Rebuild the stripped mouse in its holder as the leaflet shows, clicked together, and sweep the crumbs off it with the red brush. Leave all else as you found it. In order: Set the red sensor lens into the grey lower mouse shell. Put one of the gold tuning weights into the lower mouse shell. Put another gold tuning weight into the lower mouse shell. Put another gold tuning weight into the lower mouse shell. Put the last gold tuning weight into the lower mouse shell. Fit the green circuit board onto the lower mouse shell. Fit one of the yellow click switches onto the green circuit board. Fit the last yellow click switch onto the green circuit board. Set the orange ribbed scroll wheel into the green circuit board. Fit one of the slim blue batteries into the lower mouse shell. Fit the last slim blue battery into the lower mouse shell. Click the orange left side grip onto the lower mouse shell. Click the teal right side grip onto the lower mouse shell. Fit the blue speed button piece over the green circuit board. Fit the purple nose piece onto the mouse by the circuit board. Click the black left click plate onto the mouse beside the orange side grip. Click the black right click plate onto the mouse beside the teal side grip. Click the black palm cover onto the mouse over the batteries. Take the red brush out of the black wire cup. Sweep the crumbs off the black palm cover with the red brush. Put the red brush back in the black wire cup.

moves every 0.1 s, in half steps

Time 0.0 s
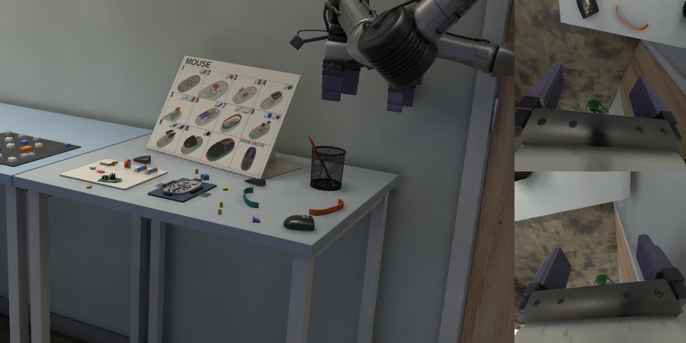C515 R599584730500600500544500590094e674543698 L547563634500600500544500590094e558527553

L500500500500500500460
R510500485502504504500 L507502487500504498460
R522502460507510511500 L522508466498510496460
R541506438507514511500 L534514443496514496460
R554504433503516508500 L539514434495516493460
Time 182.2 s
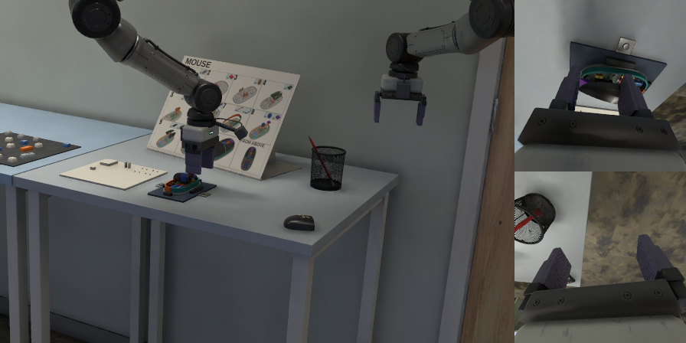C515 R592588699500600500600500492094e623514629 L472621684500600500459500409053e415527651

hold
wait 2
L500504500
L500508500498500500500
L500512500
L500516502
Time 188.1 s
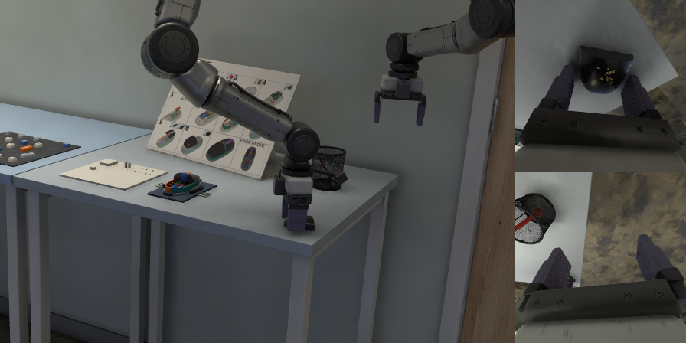C515 R592588699500600500600500492094e623514629 L527633627500600500511500401068e459543618

L500506500
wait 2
L500500500500500500460
L500500500500500500460
L500502500500500500460
hold
L500500500500500500460
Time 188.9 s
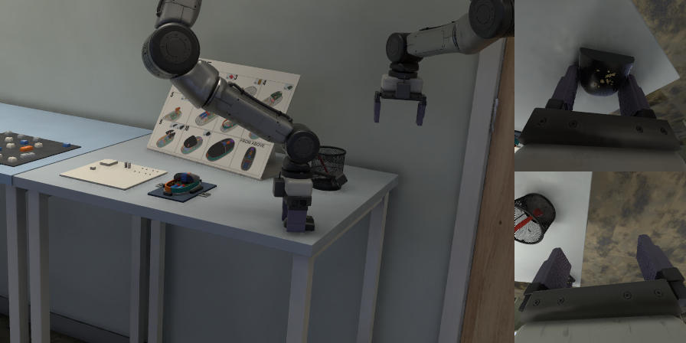C515 R592588699500600500600500492094e623514629 L527633627500600500511500401056e459543618

L500500500500500500490
L500500500500500500490
L500500500500500500490
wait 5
L500480500
L498458500500498500500
L489438505500494500500
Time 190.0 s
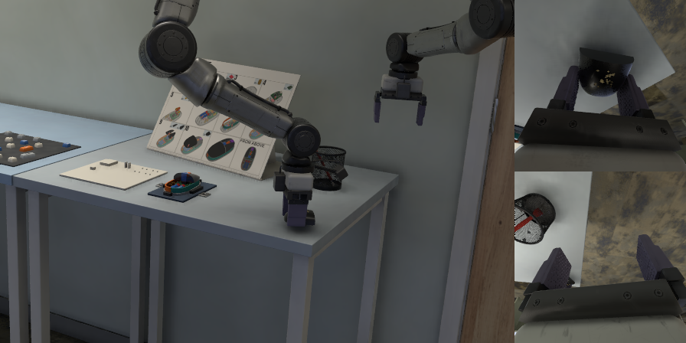C515 R592587699500600500600500492094e623514629 L527629627500600500511500401055e457542616

L474428517500488500500e451482491
L439452540500474500500
L407484562500460500500
L389498572500452500500
L389500572500452500500
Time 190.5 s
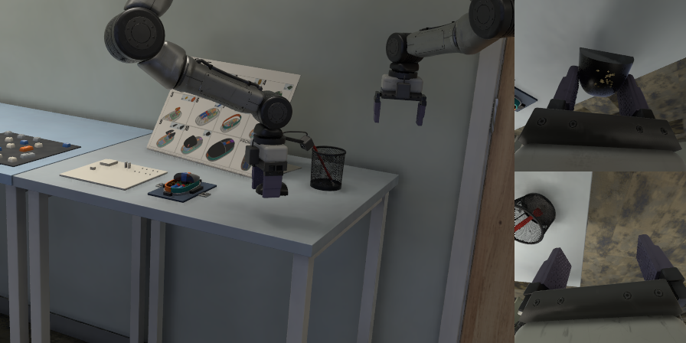C515 R592588699500600500600500492094e623514629 L512618637500600500535500406055e440535615

L392502571500452500500
L392502571500452500500
L392500571500452500500
L391500573502452500500e445470520
L394500571502454500500
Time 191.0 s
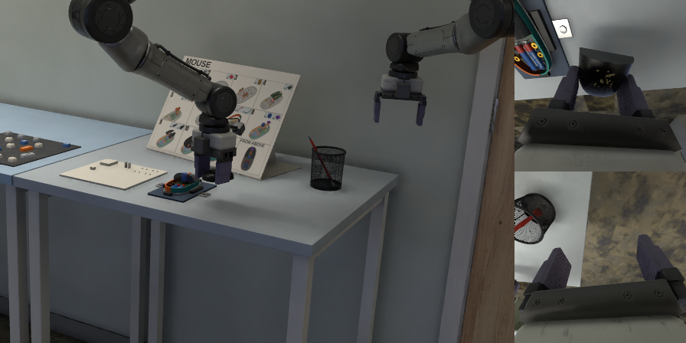C515 R592588699500600500600500492094e623514629 L481619656501600500573499432055e423527619

L396500567500456502500
L418506553500464502500
L444510538500474500500
L472512519500486500500
L489510507
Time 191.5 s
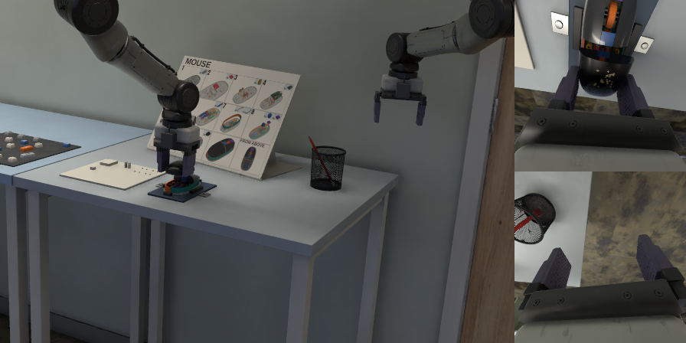C515 R592588699500600500600500492094e623514629 L459620671500600500592500460055e417523623

L500506500
hold
hold
hold
hold
L502504498500502500500
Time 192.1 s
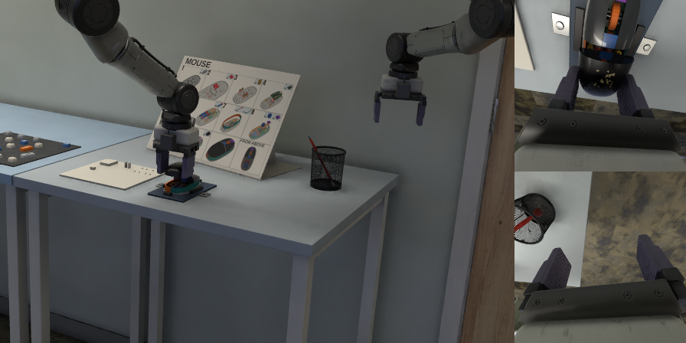C515 R592588699500600500600500492094e623514629 L459621671500600500592500460055e417523623

L502508498
L500514500500502500500
L500516500
L500516500
L500516500
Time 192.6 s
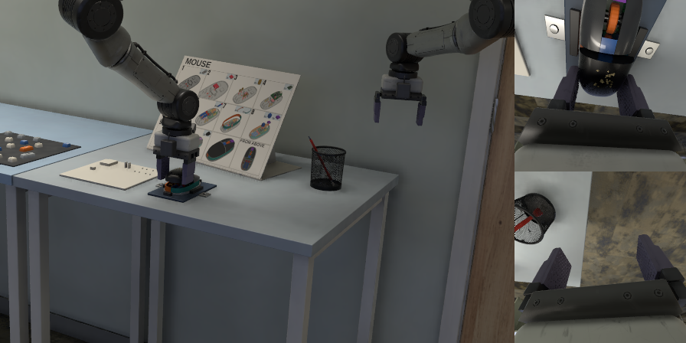C515 R592588699500600500600500492094e623514629 L459625671500600500591500459055e419525624

L500514500
L502512502
L500512502
L500510502
L500510500
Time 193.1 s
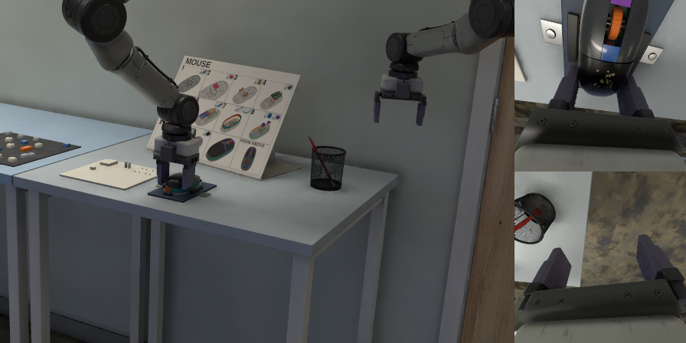C515 R592588699500600500600500492094e623514629 L459628671500600500591500459055e420527624

L500514500
L500518500
L500520500
L500520500
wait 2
L500510500
